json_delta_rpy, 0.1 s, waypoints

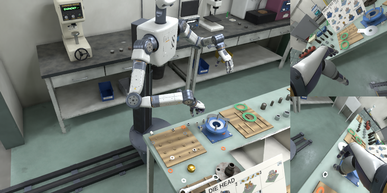R 455 -170 879, 0 0 -100, 38 93 0, 13, tips 15 27 124, 15 67 126, 6 43 74, -10 40 66, -21 39 60. L 448 263 1017, 0 0 -100, -94 34 0, 96, tips 15 12 123, 21 -106 124, 4 -106 125, -13 -107 122, -28 -104 102. Base. Camera 853 -1280 1906, -47 64 -61, 81 59 -1

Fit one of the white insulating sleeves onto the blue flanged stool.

{"right": {"position": {"x": 5.1, "y": -1.5, "z": 0.0}, "rotation": {"roll": 0.0, "pitch": 0.0, "yaw": -3.9}, "thumb": {"thumb_x": 0.1, "thumb_y": 0.0, "thumb_z": 0.2}, "index": {"index_x": 0.2, "index_y": 0.5, "index_z": -0.1}, "middle": {"middle_x": -0.1, "middle_y": 0.0, "middle_z": 0.4}, "ring": {"ring_x": 0.0, "ring_y": 0.0, "ring_z": -0.5}, "little": {"little_x": 0.5, "little_y": 0.0, "little_z": -0.4}}, "left": {"position": {"x": -0.5, "y": -0.2, "z": 0.2}, "rotation": {"roll": -0.3, "pitch": 0.6, "yaw": 0.2}}}
